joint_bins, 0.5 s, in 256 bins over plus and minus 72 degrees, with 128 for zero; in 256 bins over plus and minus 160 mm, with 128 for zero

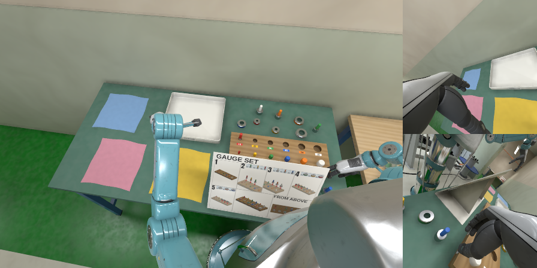R joints -67 46 35 104 107 -52 -96, 119 -457 949, 1 0 -100, 58 81 0, 30, tips 15 24 125, 21 69 125, 4 69 125. L joints 50 1 -29 91 7 -101 29, 559 83 1191, 0 0 -100, -100 0 0, 96, tips 15 12 123, 21 -106 124, 4 -106 125. Torso joints 498. Base. Camera 159 185 1834, 44 -27 -86, -55 -83 -2

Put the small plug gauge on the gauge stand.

129 79 140 145 101 100 115 80 128 128 128 128 128 128 128 128 128 128 128 128 128 128 128 128 255 128 128 128 128 128 128 128 128 128 128 128 128 128
